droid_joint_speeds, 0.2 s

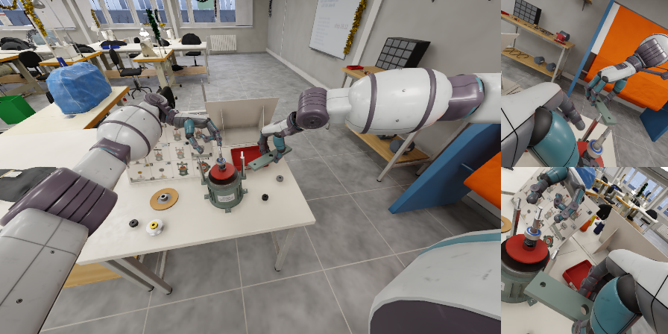R joints -27 102 45 125 63 -50 48, 633 -356 212, 0 0 -100, 99 16 0, 36, tips 21 29 153, 33 86 154, 9 86 154. L joints 102 0 -61 34 121 -102 -25, 753 -152 250, -83 -9 -55, -10 99 0, 35, tips 22 -20 153, 21 -96 155, 8 -54 93. Torso joints 431. Camera 211 -40 630, 65 -34 -68, -47 -88 0

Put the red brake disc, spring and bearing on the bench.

[-0.22, -0.06, -0.27, -0.17, -0.08, 0.55, -0.54, 0.82, 0.000, 0.000, 0.000, 0.000, 0.000, 0.000, 0.000, 0.000, 0.000, -0.16, -0.05, -0.01, 0.04, -0.10, 0.12, -0.07, 0.70, 0.000, -0.007, -0.001, 0.000, 0.000, 0.000, 0.000, 0.000, 0.000, 0.000]
